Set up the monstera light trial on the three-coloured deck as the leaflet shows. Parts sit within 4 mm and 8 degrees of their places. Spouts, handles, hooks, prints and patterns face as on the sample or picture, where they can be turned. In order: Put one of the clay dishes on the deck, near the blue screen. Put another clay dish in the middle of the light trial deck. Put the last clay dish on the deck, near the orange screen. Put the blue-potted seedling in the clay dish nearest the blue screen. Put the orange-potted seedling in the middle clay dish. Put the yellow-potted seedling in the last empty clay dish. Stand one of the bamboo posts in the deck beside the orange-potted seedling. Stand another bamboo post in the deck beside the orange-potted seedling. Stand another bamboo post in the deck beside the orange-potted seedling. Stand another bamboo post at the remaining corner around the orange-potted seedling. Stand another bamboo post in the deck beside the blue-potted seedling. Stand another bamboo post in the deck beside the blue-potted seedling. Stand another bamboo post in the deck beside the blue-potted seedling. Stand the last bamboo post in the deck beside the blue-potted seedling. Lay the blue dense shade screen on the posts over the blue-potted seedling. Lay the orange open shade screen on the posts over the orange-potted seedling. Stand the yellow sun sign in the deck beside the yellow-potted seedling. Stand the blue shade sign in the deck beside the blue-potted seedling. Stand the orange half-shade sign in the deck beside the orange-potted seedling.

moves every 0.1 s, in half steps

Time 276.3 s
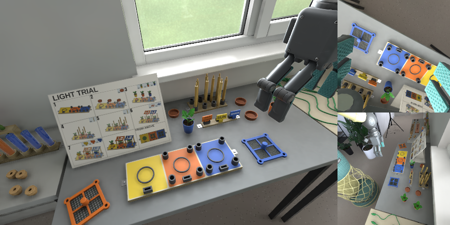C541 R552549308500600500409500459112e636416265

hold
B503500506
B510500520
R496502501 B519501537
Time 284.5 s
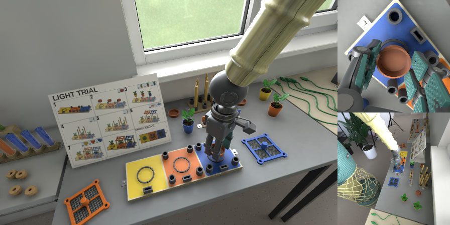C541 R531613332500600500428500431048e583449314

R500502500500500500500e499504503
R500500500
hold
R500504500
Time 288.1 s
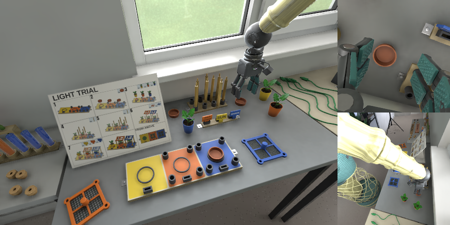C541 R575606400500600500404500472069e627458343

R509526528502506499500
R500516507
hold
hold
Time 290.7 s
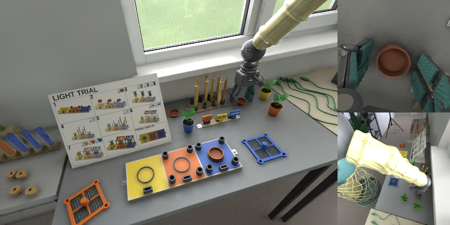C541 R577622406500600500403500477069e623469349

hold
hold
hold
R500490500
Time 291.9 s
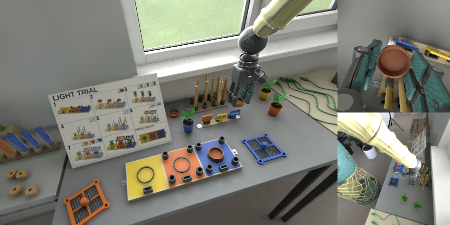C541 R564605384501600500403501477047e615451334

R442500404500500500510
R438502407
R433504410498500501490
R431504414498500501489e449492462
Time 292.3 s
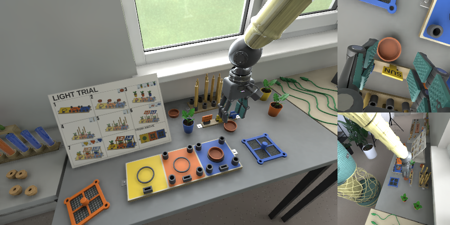C541 R549605361500600500403500477053e601446324

R430502417
R425502420
R439502440
R471502474
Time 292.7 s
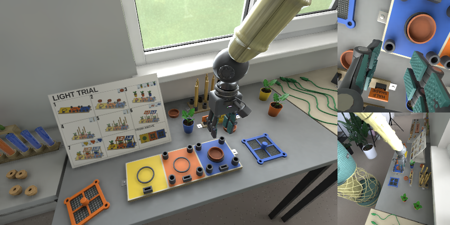C541 R535606347501600500403501477047e588445315

hold
hold
hold
hold
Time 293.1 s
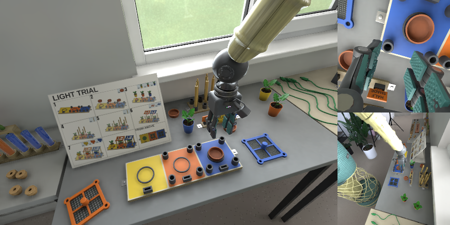C541 R535606347500600500403500477047e588445315

R508494509500500500523
R522490522
R542496542
R557508558
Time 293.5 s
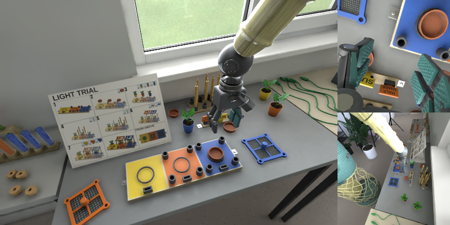C541 R540605352500600500403500477069e592445317

R562520565
R556524559
R540522538502498499500
R520518520
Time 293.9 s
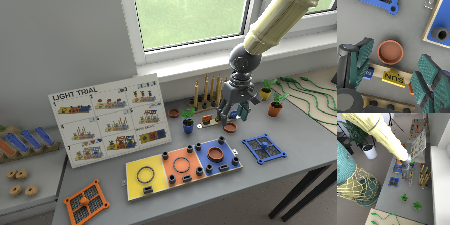C541 R552610364500600500403500476070e600449326

R507510507
hold
hold
hold
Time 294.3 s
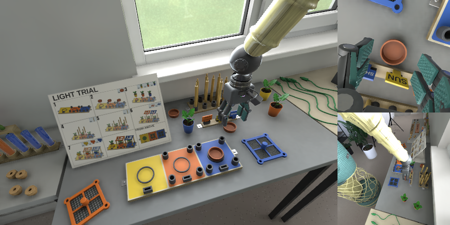C541 R553611365501600500403501476070e600450327

R500512500
R500526500
R500540500
R500544500
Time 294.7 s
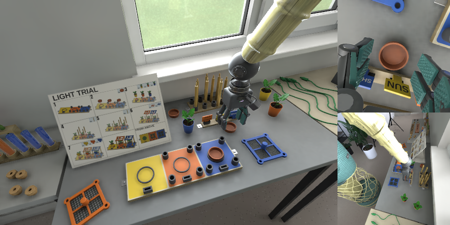C541 R553617365501600500403501476070e597453328

R500538500
R500526500
R500512500
Re510504508
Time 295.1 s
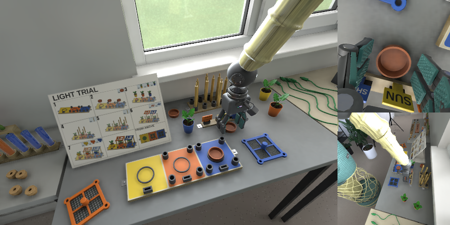C541 R553622365501600500403501476070e595458330

hold
hold
R499500498498500501477
hold
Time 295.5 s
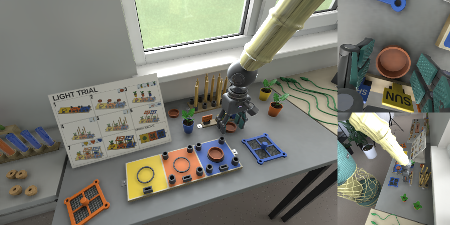C541 R553622365500600500403500476068e597458332

hold
hold
R500496500
R499482498
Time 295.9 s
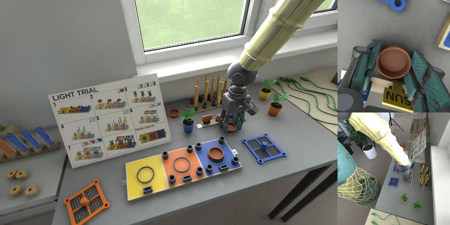C541 R553622365500600499403500476048e597458332

R495464496
R479442483
R457428468
R436440451
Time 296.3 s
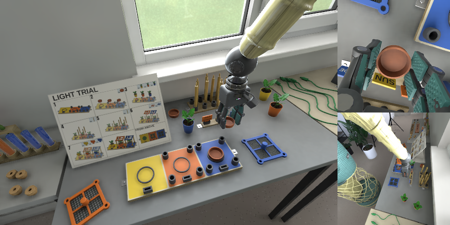C541 R548611362500600500403500476048e598450326

R421462439
R414482435
R411494434
R413502433
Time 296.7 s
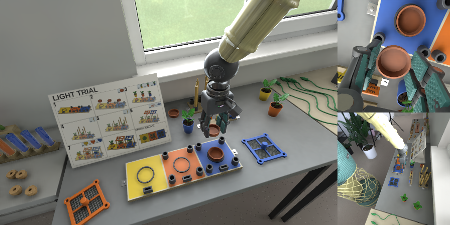C541 R530606348501600500403500476048e586447314

R414508432
R413512433
R415516436e439522461
R419524439e441528465
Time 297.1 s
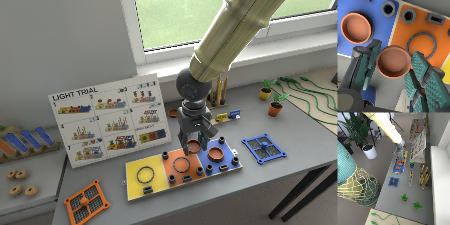C541 R509609332501600500403501476048e571451304

R430530445e444532470
R454532463e459528482
R479528483e477522494
R494516494e491514501
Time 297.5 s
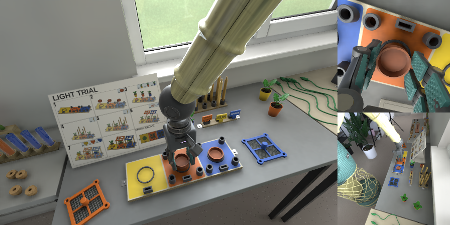C541 R501615325501600500403501476048e562457300

Re499502503
R500498500
hold
hold
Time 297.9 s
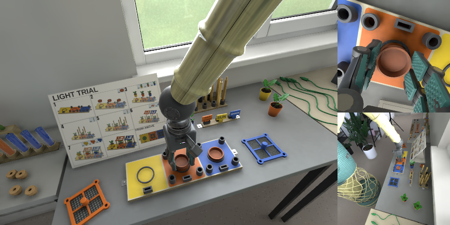C541 R501616325500600499403500476048e561457300

hold
R501500502
R503500501
hold
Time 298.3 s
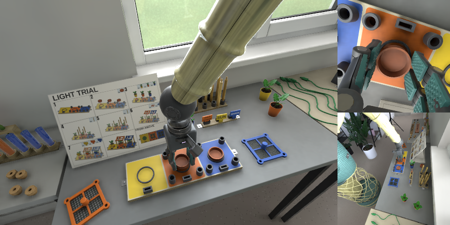C541 R501616325500600499403500476048e562457300

hold
hold
R500506500
R500510500
R500512500
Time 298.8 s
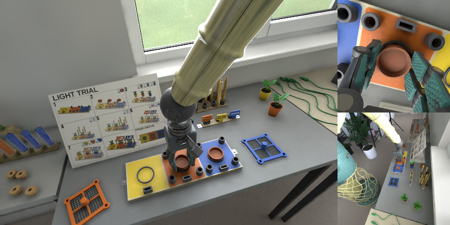C541 R501617325500600499403500476048e561458300

R500510500
R500510500
R500508500
hold
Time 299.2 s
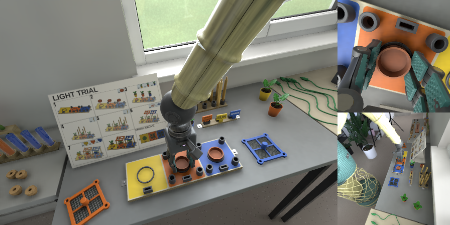C541 R501619325500600499403500476048e560460301

hold
R500500500500502500521
hold
hold
hold
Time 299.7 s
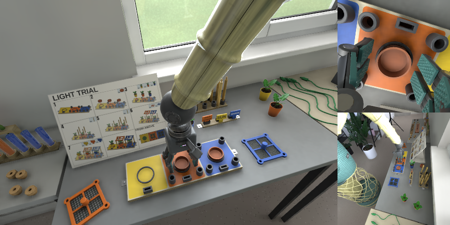C541 R501619325500600499403500477069e560460301

R500496500
R500482500
R501460502e521474498
R501430509e537456497
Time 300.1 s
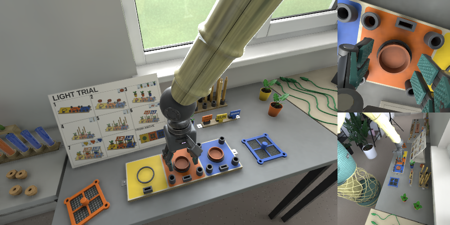C541 R501615325500600499403500477069e562457300

R500410522501496502500e548448500
R499416549503484505500
R499436575507474510500
R501458593508468512500
